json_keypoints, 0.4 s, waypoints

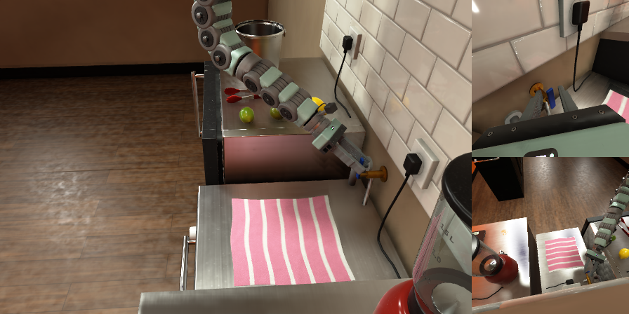R 434 -148 879, 81 -32 -49, -33 -94 7, 38. Base. Camera 261 -984 1517, -17 77 -61, 98 21 -1
{"arm": {"points": [336.4, -109.4, 938.2, 443.4, -120.2, 877.5, 424.1, -175.1, 881.3]}, "base": [0.0, 0.0, 0.000]}

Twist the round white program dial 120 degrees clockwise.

{"arm": {"points": [302.8, -111.7, 950.0, 411.4, -104.1, 884.8, 387.2, -182.7, 887.3]}, "base": [-0.2, -0.2, 0.000]}
